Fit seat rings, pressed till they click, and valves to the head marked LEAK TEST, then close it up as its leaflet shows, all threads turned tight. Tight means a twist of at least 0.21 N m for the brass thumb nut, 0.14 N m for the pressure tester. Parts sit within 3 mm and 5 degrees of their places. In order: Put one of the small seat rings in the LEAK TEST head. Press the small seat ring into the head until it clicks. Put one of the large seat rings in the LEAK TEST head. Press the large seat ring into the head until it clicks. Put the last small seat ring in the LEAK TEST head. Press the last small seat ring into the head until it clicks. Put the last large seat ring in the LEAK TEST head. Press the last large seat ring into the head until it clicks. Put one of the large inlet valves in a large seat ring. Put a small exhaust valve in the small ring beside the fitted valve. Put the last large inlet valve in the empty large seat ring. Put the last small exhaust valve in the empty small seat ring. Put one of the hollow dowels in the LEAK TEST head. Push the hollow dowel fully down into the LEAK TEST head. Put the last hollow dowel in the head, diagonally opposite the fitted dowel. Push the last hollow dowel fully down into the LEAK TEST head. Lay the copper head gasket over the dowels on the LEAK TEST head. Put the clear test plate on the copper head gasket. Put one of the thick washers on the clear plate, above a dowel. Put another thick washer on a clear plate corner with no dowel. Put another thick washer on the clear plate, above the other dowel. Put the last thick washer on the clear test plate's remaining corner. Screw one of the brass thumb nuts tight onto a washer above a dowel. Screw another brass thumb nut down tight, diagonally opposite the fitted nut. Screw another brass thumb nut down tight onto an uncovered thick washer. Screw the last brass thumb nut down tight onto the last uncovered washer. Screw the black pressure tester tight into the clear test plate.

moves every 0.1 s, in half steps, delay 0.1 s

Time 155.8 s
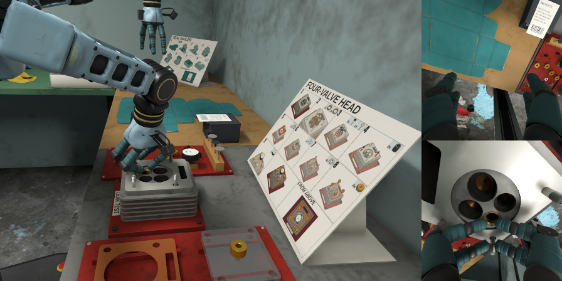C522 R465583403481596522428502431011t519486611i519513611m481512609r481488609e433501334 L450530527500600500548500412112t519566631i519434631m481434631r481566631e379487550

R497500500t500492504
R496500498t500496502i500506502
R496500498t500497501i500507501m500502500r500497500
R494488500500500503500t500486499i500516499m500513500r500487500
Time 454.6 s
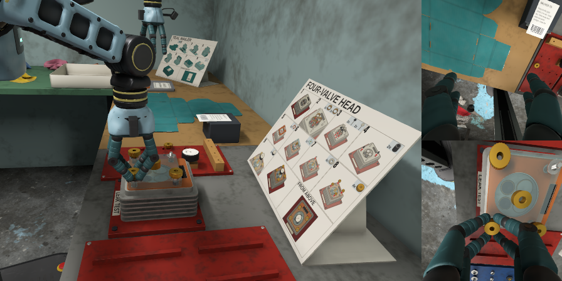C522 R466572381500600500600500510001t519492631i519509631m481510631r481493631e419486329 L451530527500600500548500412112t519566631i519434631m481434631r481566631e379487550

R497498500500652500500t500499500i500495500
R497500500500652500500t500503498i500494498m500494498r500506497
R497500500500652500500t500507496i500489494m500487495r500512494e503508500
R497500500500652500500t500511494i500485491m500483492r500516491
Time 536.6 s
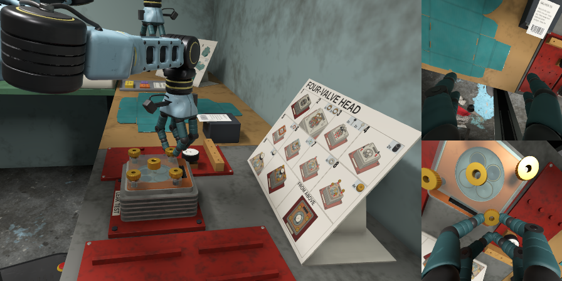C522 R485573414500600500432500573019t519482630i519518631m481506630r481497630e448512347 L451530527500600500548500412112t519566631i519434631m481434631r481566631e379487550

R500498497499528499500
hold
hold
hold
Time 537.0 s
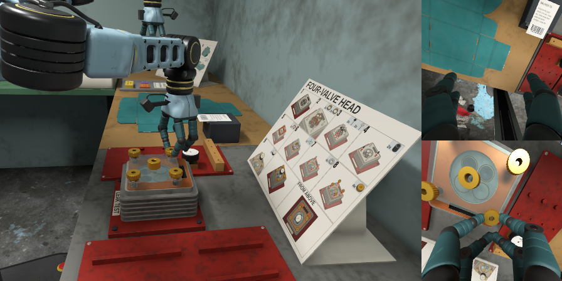C522 R485573414500600500441500581019t519482630i519518631m481506630r481497630e448512347 L451530527500600500548500412112t519566631i519434631m481434631r481566631e379487550

hold
R499498499500508500500
R500498497500518500500
R502498496500536500500
R502498493500546500500
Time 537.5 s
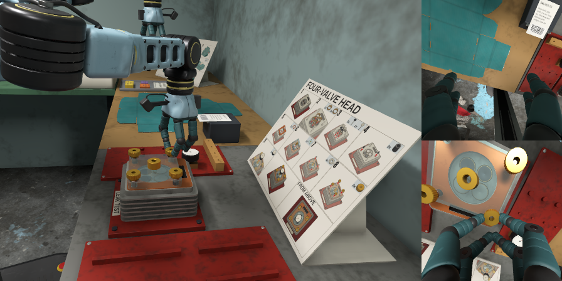C522 R486573413500600500449500586019t519482630i519518631m481506630r481497630e448512347 L451530527500600500548500412112t519566631i519434631m481434631r481566631e379487550

R500498494500540500500
hold
hold
hold
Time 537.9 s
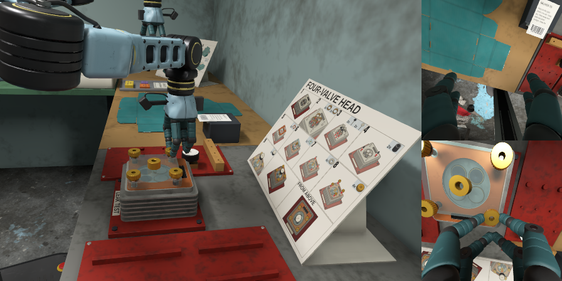C522 R486573412500600500464500593019t519482630i519518631m481506630r481497630e448512346 L451530527500600500548500412112t519566631i519434631m481434631r481566631e379487550

hold
R499498499499508499500
R499498499499518499500
R500498494500534500500
R499498493500546500500
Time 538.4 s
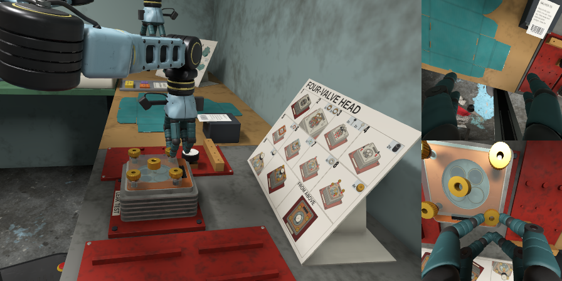C522 R486573412500600500470500595019t519482630i519518631m481506630r481497630e448512346 L451530527500600500548500412112t519566631i519434631m481434631r481566631e379487550

R500498494500538500500
hold
hold
hold
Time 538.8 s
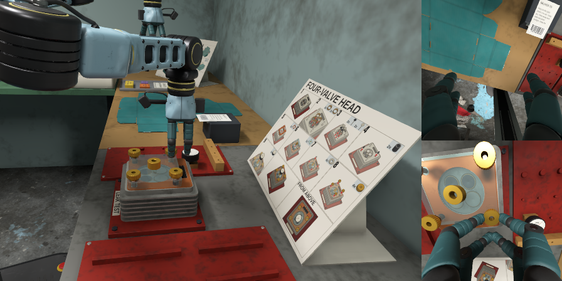C522 R486573411500600500489500599019t519482630i519518631m481506630r481497630e447512346 L451530527500600500548500412112t519566631i519434631m481434631r481566631e379487550

R497498500
R497498500500502500500
R499498499500508500500
R497498497500518500500
R499498496500530500500
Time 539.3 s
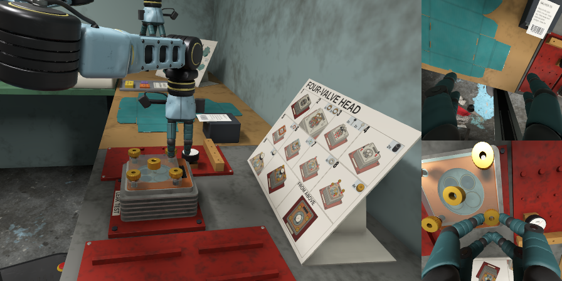C522 R486573411500600500493500600019t519482630i519518631m481506630r481497630e447511346 L451530527500600500548500412112t519566631i519434631m481434631r481566631e379487550

R497498494499540499500
R497498494499532499500
hold
R497498500500506500500
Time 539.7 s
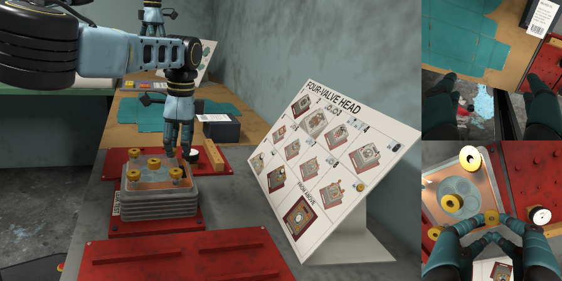C522 R486573410500600500511500599019t519482630i519518631m481506630r481497630e447511345 L451530527500600500548500412112t519566631i519434631m481434631r481566631e379487550

hold
hold
hold
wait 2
R499498499500508500500
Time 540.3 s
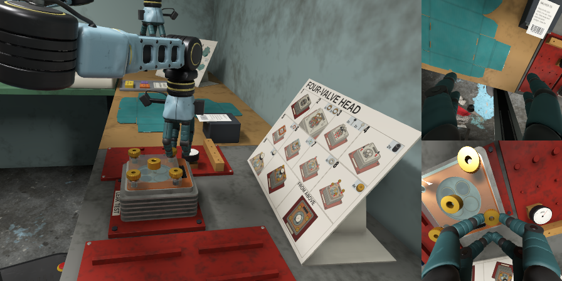C522 R486573410500600500512500599019t519482630i519518631m481506630r481497630e446511345 L451530527500600500548500412112t519566631i519434631m481434631r481566631e379487550

R497498497500516500500
R497498497500522500500
R497498497500524500500t500525488i500460474
R497498497500518500500
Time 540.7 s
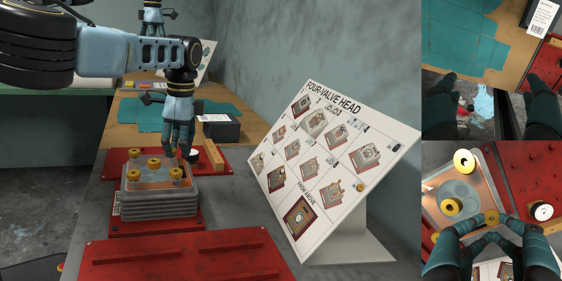C522 R486573410500600500522500597019t519482630i519518631m481506630r481497630e446511345 L451530527500600500548500412112t519566631i519434631m481434631r481566631e379487550

hold
hold
hold
hold
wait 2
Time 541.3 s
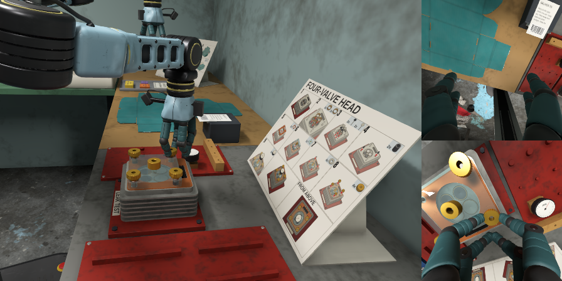C522 R486573410500600500527500596019t519482630i519518631m481506630r481496630e446511344 L451530527500600500548500412112t519566631i519434631m481434631r481566631e379487550

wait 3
Rt500517493i500472486m500475484r500525483
Rt500504499i500493498m500494497r500506497
Rt500498500i500502500m500502500r500498500
Rt500496500i500504500m500504500r500497500
Rt500494500i500506500m500508500r500492500
Rt500492500i500507500m500513500r500484500
Rt500496501i500504500m500512501
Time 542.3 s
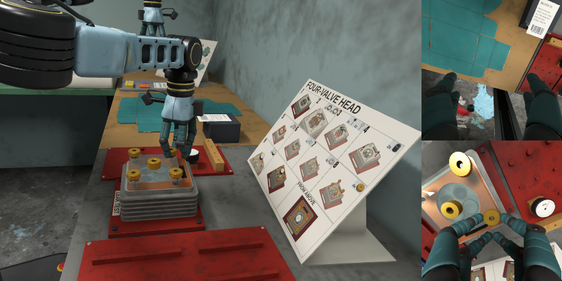C522 R486573409500600500527500596029t519477630i519523631m481512630r481491631e446511344 L451530527500600500548500412112t519566631i519434631m481434631r481566631e379487550

Rt500501501i500499500m500509501r500488501
R499498501500496500500m500505500r500494500
R497498503500488500500
R497498506500472500500i500499500
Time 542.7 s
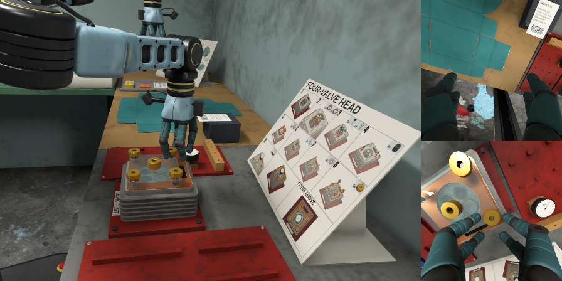C522 R486573410500600500525500597031t519476631i519524631m481522631r481478631e446511344 L451530527500600500548500412112t519566631i519434631m481434631r481566631e379487550

R498498510499444499500m500501500
R497498514499418499500
R497498517500402500500
R494498517500396500500
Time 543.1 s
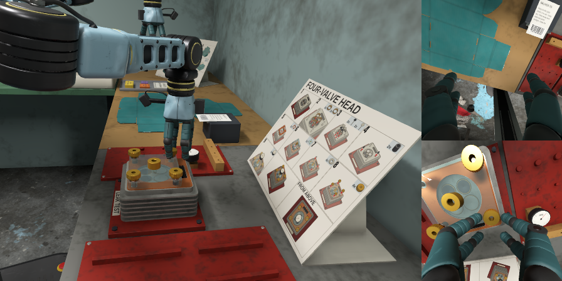C522 R486573411500600500491500600030t519477631i519523631m481523631r481477631e447512346 L451530527500600500548500412112t519566631i519434631m481434631r481566631e379487550

R493500515500396500500
R488500514500394500500
R487500512500394500500
R484498512500394500500
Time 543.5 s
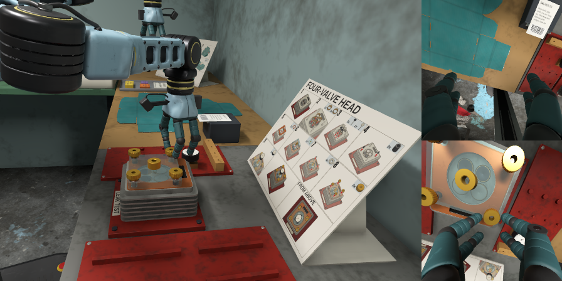C522 R485573414500600500435500576030t519477631i519523631m481523631r481477631e448513347 L451530527500600500548500412112t519566631i519434631m481434631r481566631e379487550

R484498510500396500500e504496504
R481498507500396500500e503494503
R482498504500396500500e501494501
R480498502500394500500e497496494
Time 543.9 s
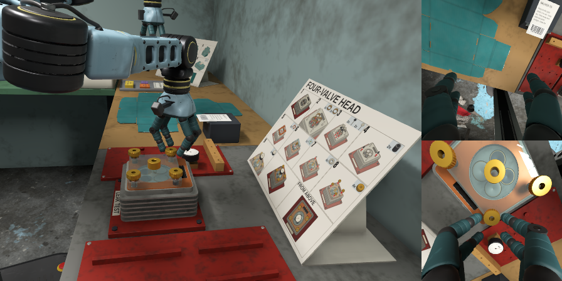C522 R483573415500600500403500524030t519477631i519523631m481523631r481477631e448512347 L451530527500600500548500412112t519566631i519434631m481434631r481566631e379487551

R480498500500394500500
R483498497500406500500
R487498498500436500500
R493498498
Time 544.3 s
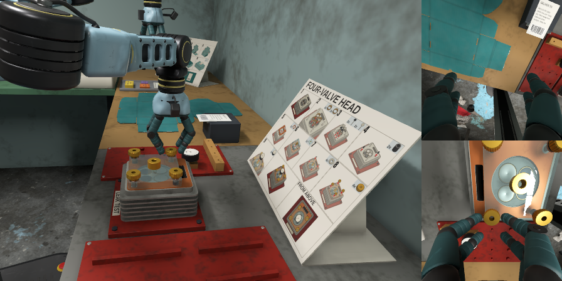C522 R480573415500600500406500466030t519477631i519523631m481523631r481477631e448511346 L451530527500600500548500412112t519566631i519434631m481434631r481566631e379487551

hold
hold
hold
Rt500505500i500495500m500495500r500505500
hold
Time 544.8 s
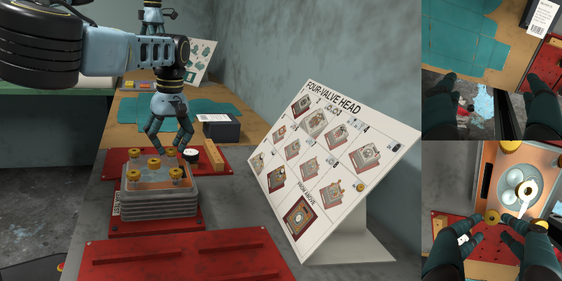C522 R480573415500600500409500458030t519477631i519523631m481523631r481477631e447511346 L451530527500600500548500412112t519566631i519434631m481434631r481566631e379487551

Rt500505500i500495500
Rt500501500i500500499m500495500r500505500
Ri500501500m500495500r500505500
hold
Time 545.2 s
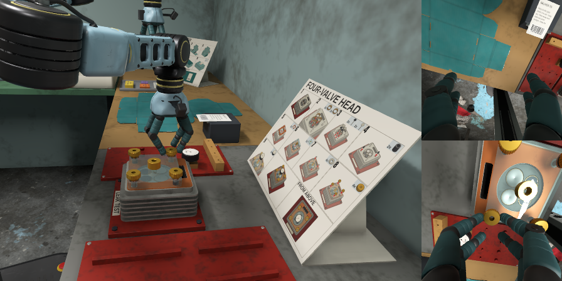C522 R480573415500600500409500458024t519480632i519521631m481517631r481483631e447511346 L451530527500600500548500412112t519566631i519434631m481434631r481566631e379487551

Rm500495500r500505500
Rm500495500r500505500
hold
Rm500495500r500505500
